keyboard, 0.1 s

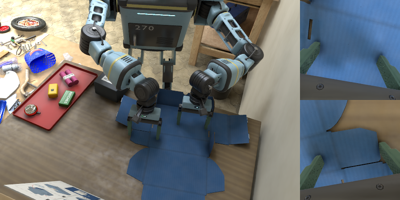R 21 890 637, -1 97 -23, -99 3 17, 101. L 222 890 695, -3 98 -18, -99 0 16, 104. Base. Camera 906, 4 73 68, 100 -5 0

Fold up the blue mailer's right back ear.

R> r2 x1
